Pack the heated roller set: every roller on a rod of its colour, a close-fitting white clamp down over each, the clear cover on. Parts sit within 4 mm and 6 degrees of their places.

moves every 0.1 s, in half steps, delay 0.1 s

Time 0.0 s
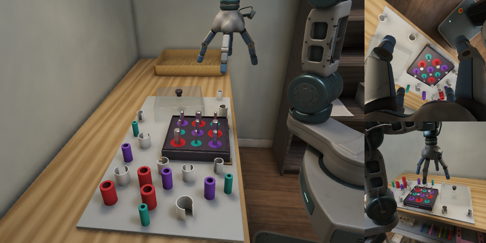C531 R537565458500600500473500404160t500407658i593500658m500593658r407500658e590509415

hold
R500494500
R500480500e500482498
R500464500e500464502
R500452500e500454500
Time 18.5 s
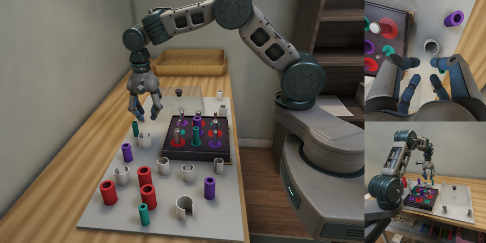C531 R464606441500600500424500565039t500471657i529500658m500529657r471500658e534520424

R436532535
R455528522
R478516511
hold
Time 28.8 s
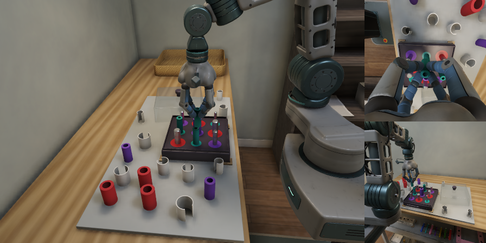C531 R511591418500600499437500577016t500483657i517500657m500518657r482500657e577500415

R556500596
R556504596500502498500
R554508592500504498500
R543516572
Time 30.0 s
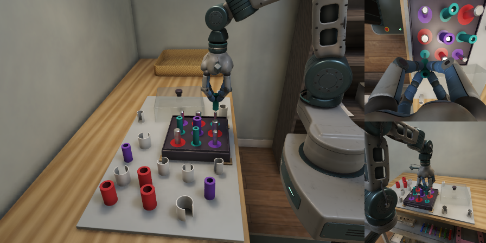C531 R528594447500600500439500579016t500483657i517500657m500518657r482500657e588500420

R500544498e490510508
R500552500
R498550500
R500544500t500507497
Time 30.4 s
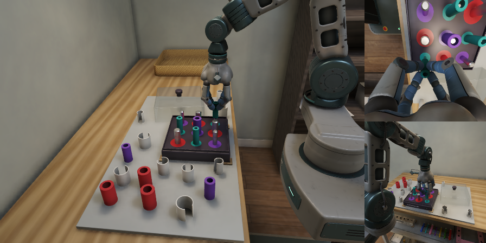C531 R528604447500600501439499579016t500483657i517500657m500518657r482500657e586502422

R502530500
R500518500
hold
hold
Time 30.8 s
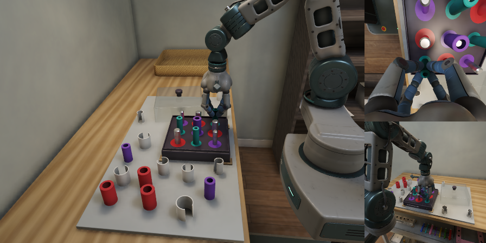C531 R528610447500600501439499579016t500483657i517500657m500518657r482500657e582503423

hold
R500502500t500503499i494500497m500494497r506500497
Rt500499500i499500500m500499500r499500500
Rt500498500i502500500m500502500r498500500
R500496500t500496500i504500500m500504500r496500500
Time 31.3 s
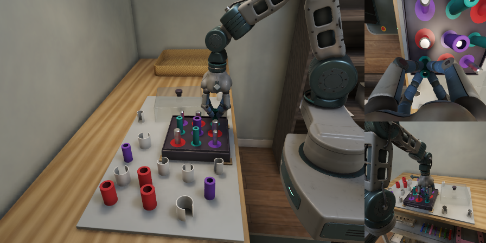C531 R528610447500600501439499579018t500482657i518500658m500519657r481500657e582503423

R500476500t500490500i512500500m500511500r490500500
R496454498t500487500i515500500m500514500r487500500
R482436491i511500500m500511500r490500500
R465434484m500505500
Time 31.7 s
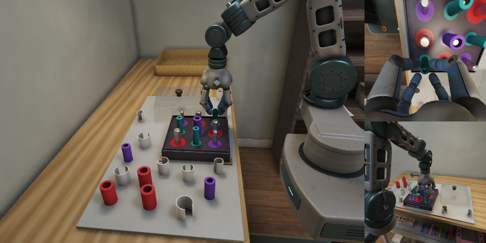C531 R527605447500600501439499579037t500472657i528500658m500528658r472500658e584502422

R437458473
R414486462
R404504458
R404510458
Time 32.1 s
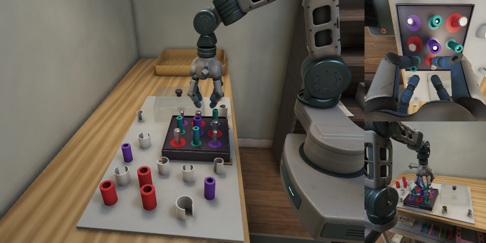C531 R515596441500600501439499579047t500467657i533500658m500533658r467500658e579502421

R406514458
R404516458e420526495
R404518458e418530493
R406518458498500502500e418532493
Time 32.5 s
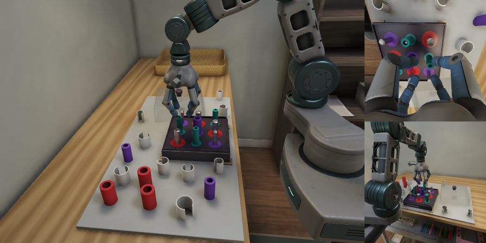C531 R495599432500600501439500579047t500467657i533500658m500533658r467500658e561506420

R406520460
R406522460
R408524460
R408526458
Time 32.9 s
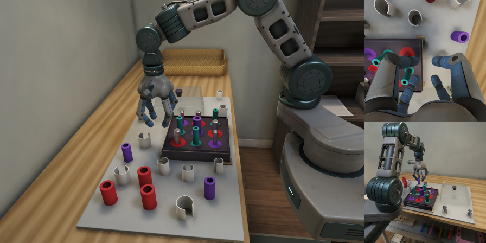C531 R475603423500600500439500579047t500467657i533500658m500533658r467500658e543513417

R408528460
R412530462
R429530469
R451526478
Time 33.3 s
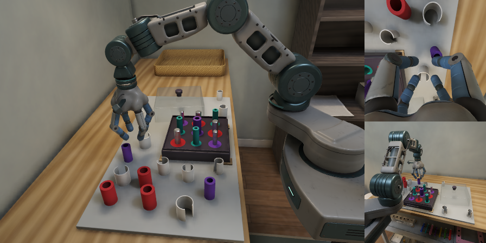C531 R456609414501600500439501579047t500467657i533500658m500533658r467500658e525521412

R476514491
hold
hold
hold
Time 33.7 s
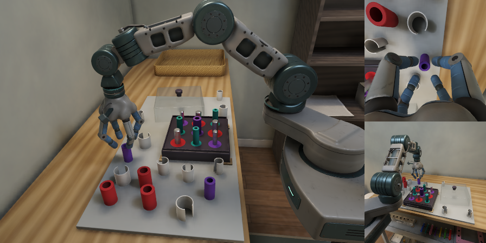C531 R450612411500600500439500579047t500467657i533500658m500533658r467500657e519526410

hold
R500516500t500504500i494500500m500494500r505500500
R500532500
R500538500t500504500m500494500r505500500
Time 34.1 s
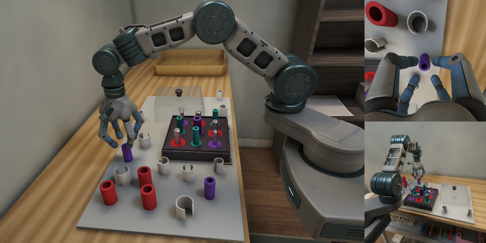C531 R450613411500600500439500579045t500468657i532500658m500532658r468500657e519526410

R500532500t500505500i494500500m500494500r505500500
R500518500i494500500m500494500r505500500
Rt500505500i494500500m500494500r505500500
R500500500t500505500i494500500m500494500r505500500
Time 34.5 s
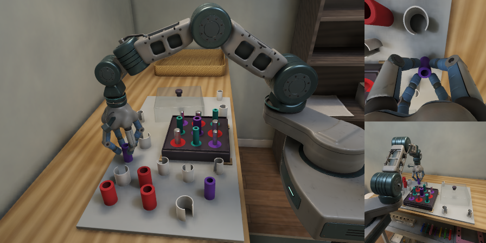C531 R450620411500600500439500579031t500474657i525500658m500524658r474500658e517528410

Rt500505500i494500500m500494500r505500500
Rt500501499i496500498m500496498r503500498
R502496500t500504497i492500495m500492495r508500496
R504480502t500507496i487500493m500487493r512500494e508496502
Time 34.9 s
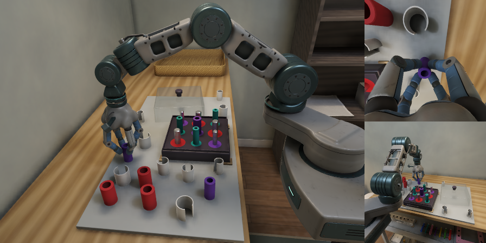C531 R450620411500600500439500579026t500476658i522500659m500521659r477500658e517528410

R510456508t500508497e518488507
R523436521
R541428534
R554432544t500507497r512500495
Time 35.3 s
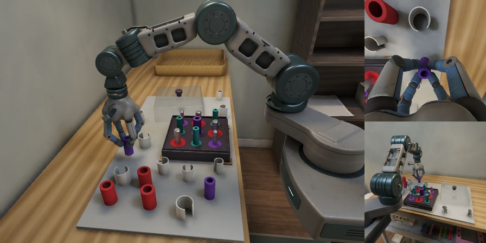C531 R452612413499600500439500579025t500477657i521500657m500520657r477500657e521525411

R562440551500500498500
R568450557
R570458557
R574464559
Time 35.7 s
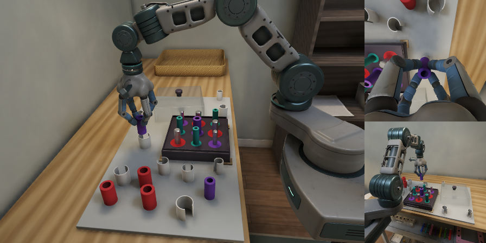C531 R464599424500600500439500579024t500477657i521500657m500520657r478500657e535516417

R573470561
R575476563
R575482563
R575490563
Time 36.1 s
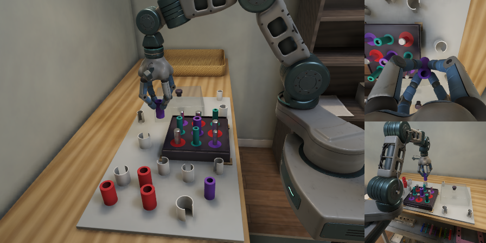C531 R480592437500600500439500579024t500477657i521500657m500520657r478500657e549510422

R572500559
R556512546
R537520530e523504513
R517516515
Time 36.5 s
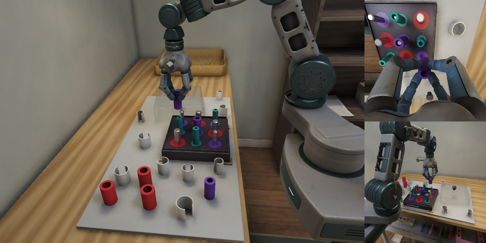C531 R494592449500600500439500579024t500477657i521500657m500520657r478500657e560507426

hold
hold
hold
hold
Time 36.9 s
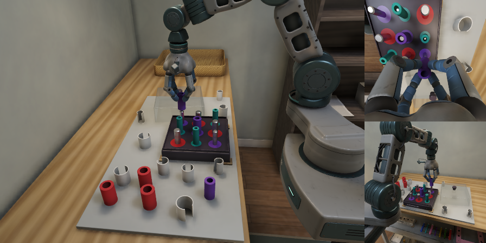C531 R496594451500600500439500579024t500477657i521500657m500520657r478500657e561508427

R498512500
R496528498
R498544498
R500552500
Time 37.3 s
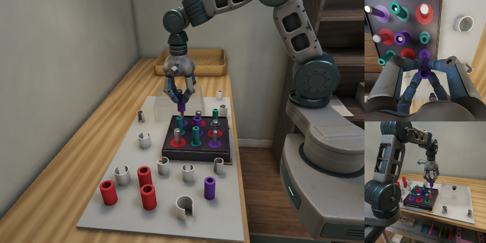C531 R496597451500600500439500579024t500477657i521500657m500520657r478500657e560508427

R500550500
R500544500
R500530500
R500518500
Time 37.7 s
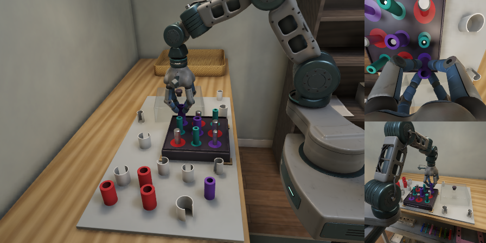C531 R496607451500600500439500579024t500477657i521500657m500520657r478500657e557511429

hold
R500502500
hold
hold
Rt500503498i494500497m500494497r506500497
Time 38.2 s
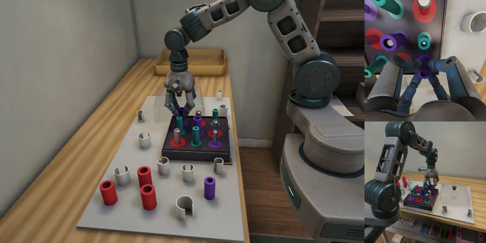C531 R496610451500600500439500579024t500477657i521500657m500520657r478500657e556511429

R500502500t500499500i499500500m500499500r499500500
Rt500498500i502500500m500502500r498500500
R500496500t500496500i504500500m500504500r496500500
R500474500t500490500i513500500m500513500r490500500
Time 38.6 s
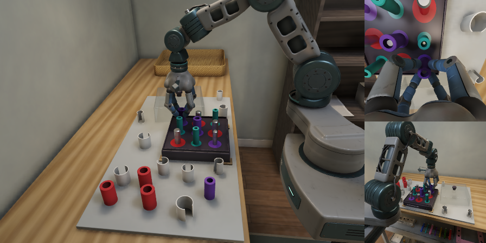C531 R496610451500600500439500579028t500475657i523500658m500522658r476500657e556511429

R498452496t500488501i515500500m500516500r488500500
R491440472t500492501i511500500m500512500
R484442441
R476462415t500499500
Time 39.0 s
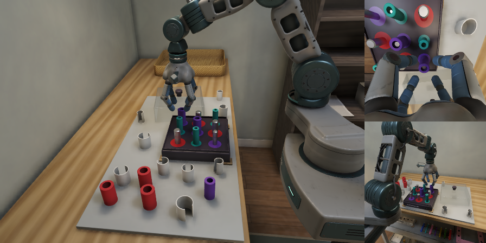C531 R495600447500600500439500579054t500464658i536500658m500536658r464500657e559509427

R472484403e491494466
R470500397e483502467
R472506397
R472510397
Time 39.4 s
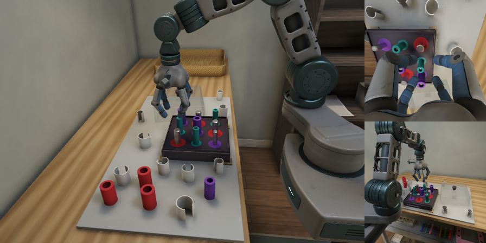C531 R490597427500600501439500579055t500463658i537500658m500537658r463500657e558507420

R470514397
R470516397
R470518397
R472520397
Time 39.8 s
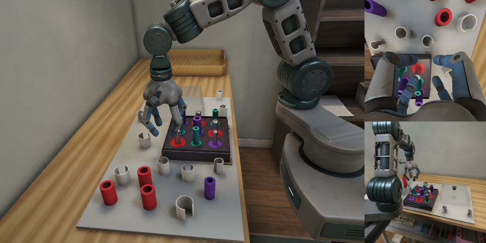C531 R484600405500600501439500579055t500463658i537500658m500537658r463500657e552507412

R472522399
R472524399e462522458
R472526401e460526456
R472528401e458520452
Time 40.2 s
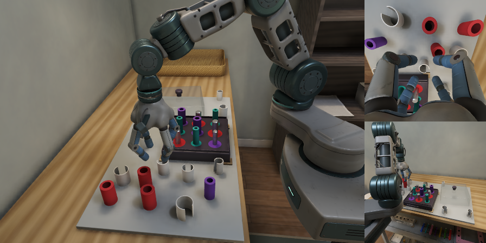C531 R478605383501600501439500579055t500463658i537500658m500537658r463500657e543510403

R472530405e454520450
R477532423
R486528449
R493516476
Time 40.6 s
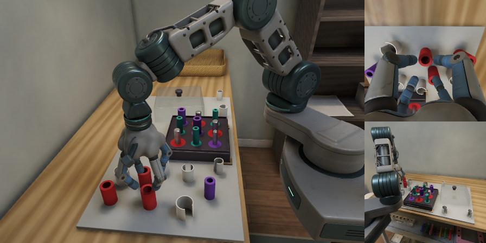C531 R474611365501600501439500579055t500463658i537500658m500537658r463500657e534515392

R498504492
hold
hold
hold
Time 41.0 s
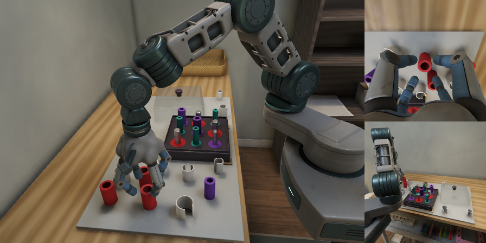C531 R473612363500600500439500579055t500463658i537500658m500537658r463500657e532516390

R500516500t500506500i494500500m500494500r505500500
R500532500
R500538500t500506500r505500500
R500530502t500506500i494500500m500494500r505500500
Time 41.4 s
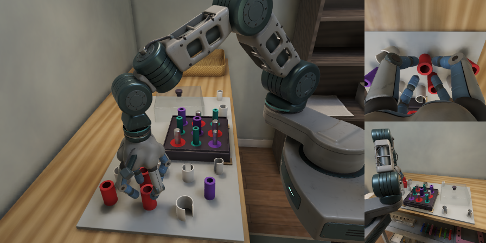C531 R473617363500600500439500579046t500468658i532500658m500533658r467500657e531517390

R500518500t500506500i494500500m500494500r505500500
Rt500506500i494500500m500494500r505500500
Rt500506500i494500500m500494500r505500500
Rt500501500i497500500m500499500r505500500
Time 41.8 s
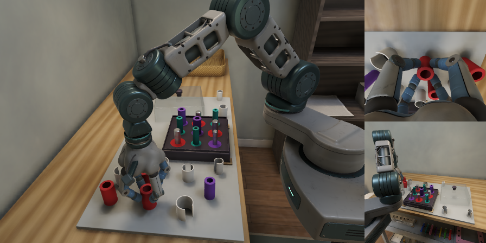C531 R473620363500600500439500579034t500474658i527500658m500527658r472500657e530518389

Rt500503499m500497499r501500500
R500496502t500506498i493500497m500492497r505500498
R502476504t500509496i488500495m500487495r510500496
R505454512t500510495i486500493m500485493r513500494
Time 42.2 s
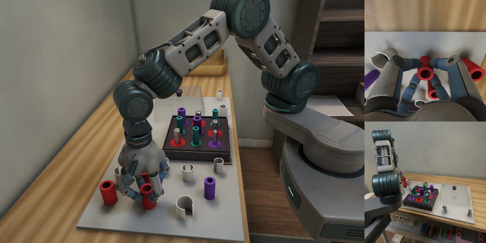C531 R473619363500600500439500579033t500475658i526500658m500527658r474500658e530518389

R513434529
R522424547t500509496i487500494m500486494
R531426563r511500495
R535436574
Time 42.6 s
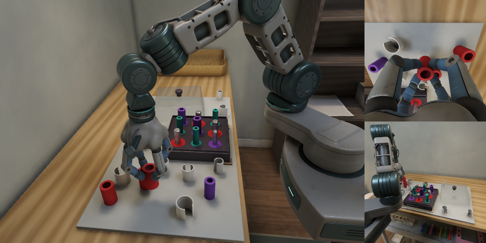C531 R476605370500600500439500579032t500476657i525500657m500526658r474500657e537512394

R539448580
R540456586
R540462588
R542466590
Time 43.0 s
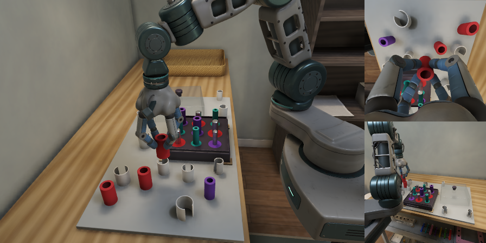C531 R484594388500600500439500579032t500476657i525500657m500526658r474500657e549506404

R542472590
R544476592
R544482592
R542484592
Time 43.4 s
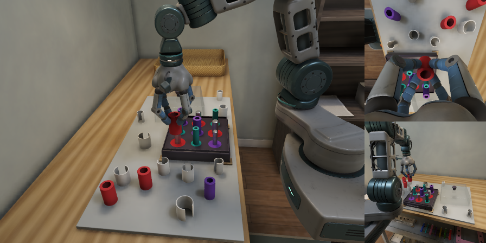C531 R493589407500600500439500579032t500476657i525500657m500526658r474500657e561503412

R544488592e543502526
R544492594
R546498594
R542504594
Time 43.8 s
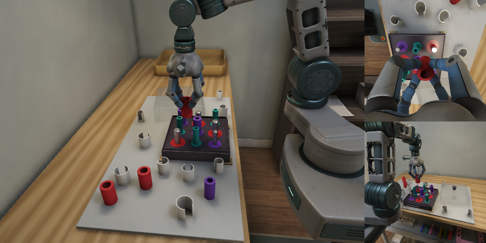C531 R502586427500600500439500579032t500476657i525500657m500526658r474500657e570502417

R542514592
R540524586
R529534563
R516536537
